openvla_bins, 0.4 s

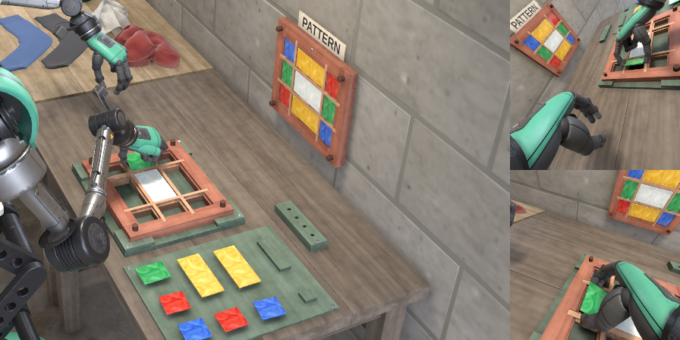R -276 -34 1981, -24 53 82, 88 -23 41, 57, tips 15 9 125, 24 82 125, 7 81 125, -10 41 61, -22 40 55. L -366 -212 2107, -7 82 57, -95 -22 20, 26, tips 15 -26 125, 24 -67 126, 7 -67 125, -10 -40 66, -22 -39 59. Base. Camera 1159, 7 -82 -57

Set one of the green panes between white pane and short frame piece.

129 122 123 128 129 128 177 128 126 128 128 131 128 127 132 129 128 128 128 128 128 128 128 128 128 128 128 128 70 128 128 128 128 128 128 128 128 128 128 128 128 128 128 128 128 128 128
